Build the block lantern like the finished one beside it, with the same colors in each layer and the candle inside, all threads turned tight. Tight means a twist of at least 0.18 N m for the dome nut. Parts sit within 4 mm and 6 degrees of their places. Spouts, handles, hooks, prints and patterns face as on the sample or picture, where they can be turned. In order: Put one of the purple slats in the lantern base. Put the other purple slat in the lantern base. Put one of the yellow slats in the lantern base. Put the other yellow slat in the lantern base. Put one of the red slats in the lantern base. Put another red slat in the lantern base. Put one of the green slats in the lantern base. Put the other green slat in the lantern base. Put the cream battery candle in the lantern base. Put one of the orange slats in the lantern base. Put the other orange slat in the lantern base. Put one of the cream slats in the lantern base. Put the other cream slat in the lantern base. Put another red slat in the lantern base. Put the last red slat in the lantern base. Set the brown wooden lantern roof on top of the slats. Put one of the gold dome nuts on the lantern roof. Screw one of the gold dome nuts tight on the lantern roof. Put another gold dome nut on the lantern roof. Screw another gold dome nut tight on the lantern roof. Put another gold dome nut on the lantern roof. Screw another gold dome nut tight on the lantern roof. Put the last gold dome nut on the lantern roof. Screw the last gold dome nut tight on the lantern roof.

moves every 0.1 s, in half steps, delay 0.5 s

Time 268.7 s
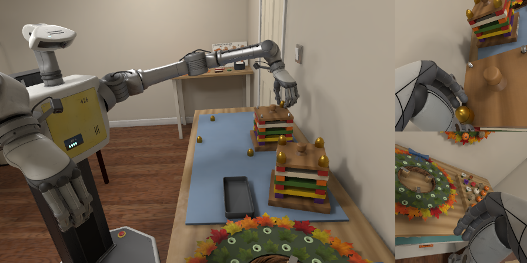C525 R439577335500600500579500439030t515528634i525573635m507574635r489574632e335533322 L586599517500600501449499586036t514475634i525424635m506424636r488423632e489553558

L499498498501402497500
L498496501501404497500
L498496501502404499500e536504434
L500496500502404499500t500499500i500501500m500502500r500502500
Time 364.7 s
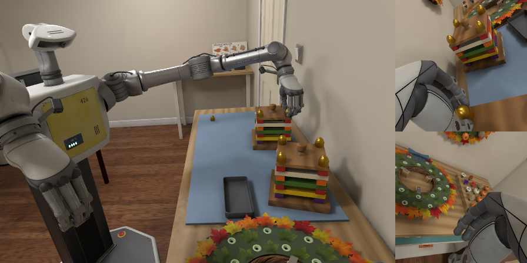C525 R439577335500600500579500439030t515528634i525573635m507574635r489574632e336533322 L583599490500600499481501598021t515469634i524432635m507433635r489437632e498556536

Lt499505500r500490500
Lt500502500
L494498502500496500500i500499500
L496498501500484500500
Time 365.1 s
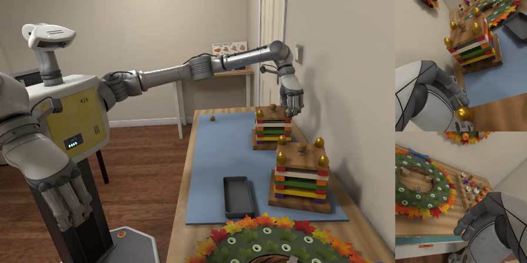C525 R438576335500600500579500439030t515528634i525573635m507574635r489574632e335532322 L583599490500600499484501599026t515471634i525429635m507430635r489434632e498556534

L497498503500466500500
L497496503500436500500
L497498503500412500500
L496498499499402498500
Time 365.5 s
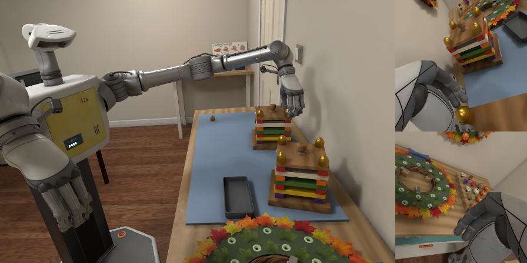C525 R438576335500600500579500439030t515528634i525573635m507574635r489574632e335533322 L583599490500600500484500599036t514476634i525424635m507424635r489424632e498556534

L495500498499398498500
L497498497499398498500
L499498498499398498500
L499498498499398498500
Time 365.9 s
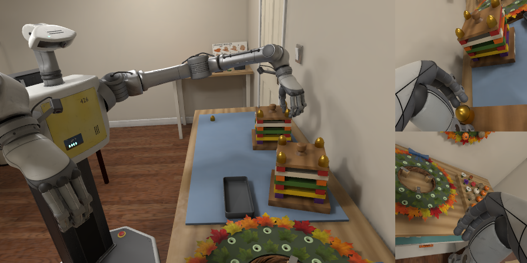C525 R439577335500600500579500439030t515528634i525573635m507574635r489574632e335533322 L584599490499600501458499591036t514475634i525424635m507424635r489423632e495556546

L498498501501398497500t500498500i500501500m500501500r500503500e525504440
L498496501501398497500t501495500i500505500m500505500r500506500
L498496501502402499500t501492500i500508500m500508500r500509500e529502409
L497498499503422501500t502490500i500510500m500510500r500506500
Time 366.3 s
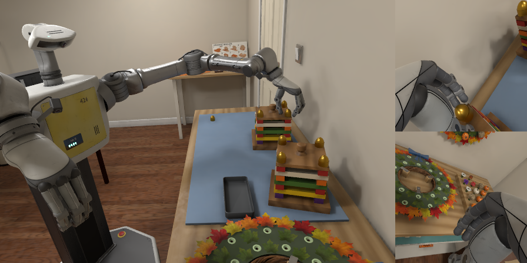C525 R438576335500600500579500439030t515528634i525573635m507574635r489574632e336533322 L583599490499600500404499529036t514475634i525424635m507424635r489423632e491553554

L497496499504444499500t500497500i500501500m499500500
L496496501502470499500t500493498i499502499m499500499r500502500
L497498503502494499500t501487496i499505498m500503498
L497498503502524499500t501489496i499506498m500503499
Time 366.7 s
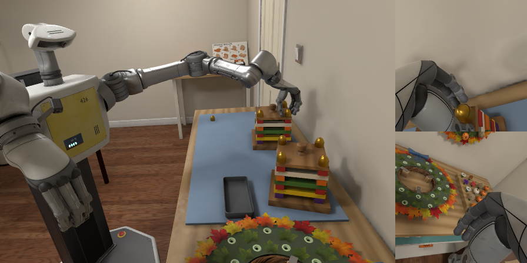C525 R439576335500600500579500439030t515528634i525573635m507574635r489574632e336532322 L583599490500600499407499464032t515473634i525425635m507425635r489426632e495553546

L499496503500550500500t500491497i499507498m500503499r500501500
L499498503501580502500t500490497i499508498m500504499r500502500e481494566
L499498503500602500500t500488497
L499496503498612501500t501485496i499508498m500504499
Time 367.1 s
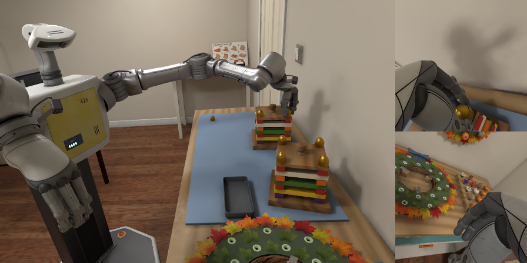C525 R439577335500600500579500439030t515528634i525573635m507574635r489574632e335533322 L583599490500600499430500428021t516467634i525430635m506430635r489433632e498554533

L498496501498612501500t501485496
L498496501497610499500t500486496
L498496501497606499500t500486496e498500507
L500496500497602499500t500486496
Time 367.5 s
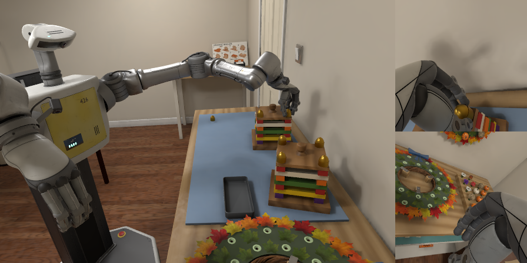C525 R438576335500600500579500439030t515528634i525573635m507574635r489574632e335533322 L583599490500600500410500456019t516466633i525432635m506431634r489434632e496553543

L500496500498598501500t500486496
L500496500498592501500t500486496
L499496498497584499500t500486496
L497496497497562499500t500493498i499503499m500502499
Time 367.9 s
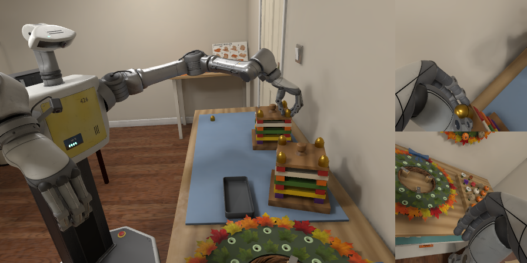C525 R438576335500600500579500439030t515528634i525573635m507574635r489574632e335533322 L583599490499600501407499536018t516466634i525432635m506431635r489435632e491553555

L497496497500536500500t500499500i500499500m500499500
L497496497500518500500t500501500r500499500
Li500499500m500499500
L496498499t500500499i500499500m500499500r500498500
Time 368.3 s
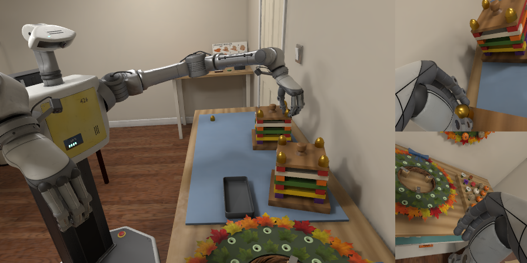C525 R438576335500600500579500439030t515528634i525573635m507574635r489574632e336533322 L583599490500600500460499592019t516466634i525432635m506431635r489435632e496557543

Lt500500499i500498500m500498500r500498500
Lt499504499i500495500m500494500r500494500
Lt499506500i500494500r500490500
Lr500491500
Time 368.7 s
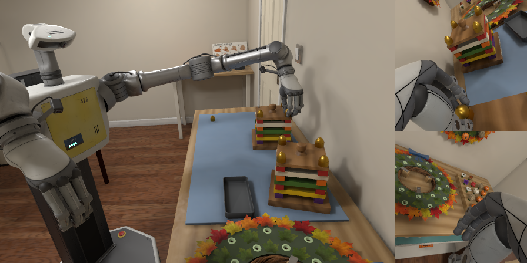C525 R439577335500600500579500439030t515528634i525573635m507574635r489574632e336533322 L583599490500600500483500599022t515468634i525431635m506430635r489435632e498556535

L496498501500494500500
L496498501500480500500i500499500
L496498501502456499500m500499500
L496496501500426500500e472486587
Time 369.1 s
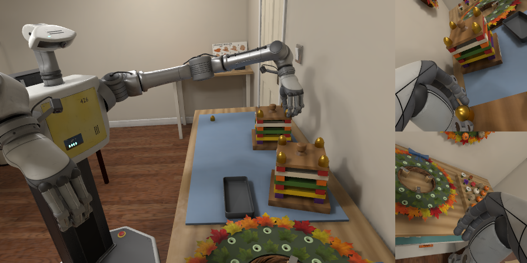C525 R439576335500600500579500439030t515528634i525573635m507574635r489574632e335533322 L583599490500600500484500599029t515472633i525427635m506426635r489430632e498556534

L496498501497408499500
L496498499497404499500
L495498498499402498500
L497498497499400498500
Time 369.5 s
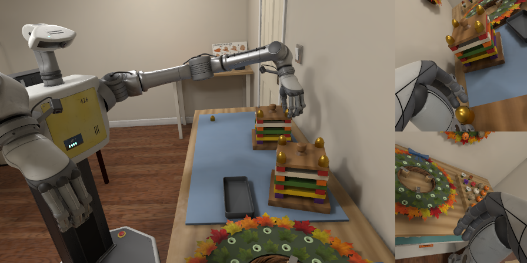C525 R439577335500600500579500439030t515528634i525573635m507574635r489574632e335533322 L583599490500600500473500596036t514476634i525424635m506424635r489423632e496557542

L499498498499400498500
L500498500501400497500
L500496500501398497500t500498500i500502500m501502500r500503500e527500433
L498496501502396499500t501495500i500505500m501505500r500507500
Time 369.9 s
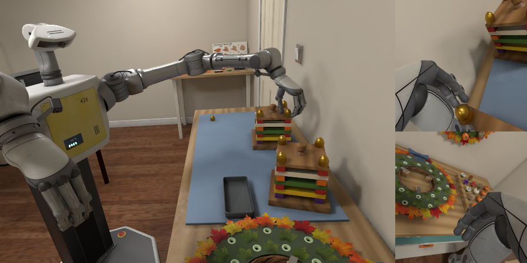C525 R438576335500600500579500439030t515528634i525573635m507574635r489574632e335533322 L583599490499600500419499559037t514476634i525424635m506423635r489423632e490552556

L498496501502406499500t501492500i500508500m500508500r500510500
L497498499502426499500t502490500m500510500r500506500
L498498501502448499500t500497500i499501500m499500500r500503500
L496496501503474501500t500492498i499504499m500500499r500502500e508498459
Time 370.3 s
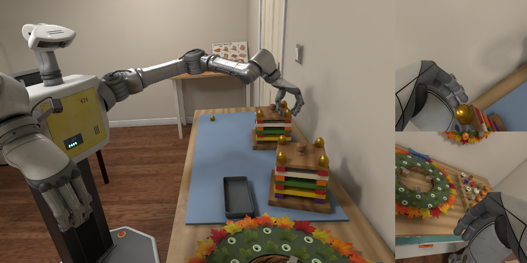C525 R439576335500600500579500439030t515528634i525573635m507574635r489574632e336533322 L583599490499600499401499489036t514476634i525424635m506423635r489423632e493551549

L497496503503502501500t501487496i499507498m500503498
L497496503502530499500t500491497i499506498m500503499
L499498503500556500500t500490497i499507498m500504499r500501500
L499498503500586500500t500489497i499507498m500505499r500502500
